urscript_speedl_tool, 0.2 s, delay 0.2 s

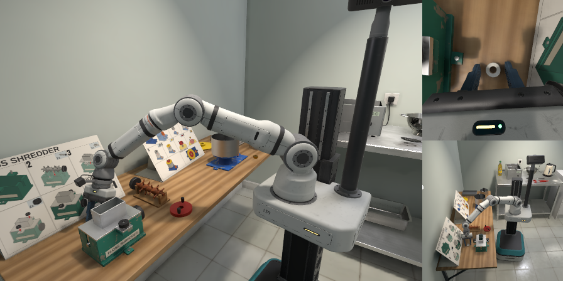R -435 524 686, -17 91 -37, -92 -1 39, 45. Base. Camera 542, 0 31 95, 100 2 0

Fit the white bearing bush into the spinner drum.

speedl(in_tool([0.000, 0.000, 0.000, 0.00, 0.00, 0.00]), a=5)
rq_move(204)
set_base([0.000, 0.000, 0.00])
